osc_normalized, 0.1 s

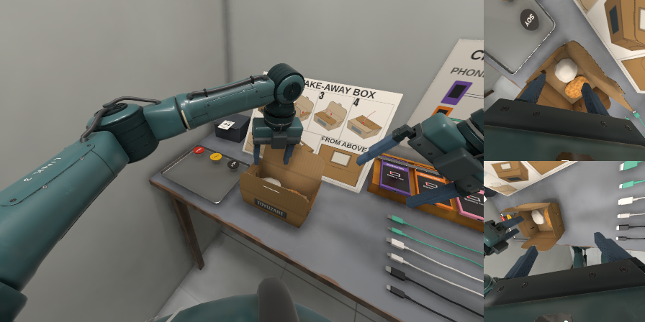R 400 -226 203, 19 43 -88, -34 -81 -47, 110. L 521 -12 128, 9 2 -100, 18 -98 -1, 70. Base. Head 8 40. Camera 113 11 461, 76 11 -64, 14 -99 0

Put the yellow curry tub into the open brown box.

[0.000, 0.000, 0.000, 0.000, 0.000, 0.000, -1.00, 0.063, 0.122, 0.008, -0.004, 0.025, -0.020, -0.27, 0.000, 0.000, 0.000, 0.000, 0.000]
